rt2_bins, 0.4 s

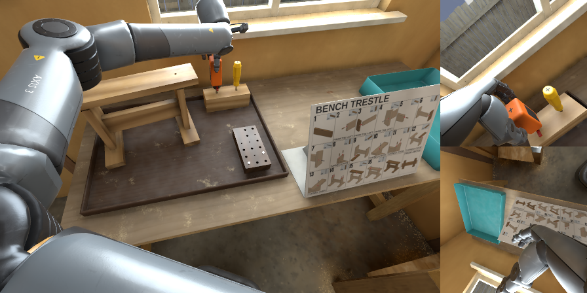R 616 -426 1239, 100 3 0, 0 0 -100, 90, tips 17 -7 124, 28 99 125, 6 100 124, -17 101 121. L 771 237 1056, 2 -1 -100, -89 -46 -1, 62, tips 17 -8 123, 27 -86 125, 6 -86 125, -16 -87 121. Base. Camera 121 22 1461, 57 17 -80, 29 -96 0

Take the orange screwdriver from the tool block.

0 128 128 128 128 128 128 15 128 128 128 128 128 128 128 128 128 128 128 128 129 127 92 128 128 128 91 128 128 128 128 128 128 128 128 128 128 128 128 128 128 128
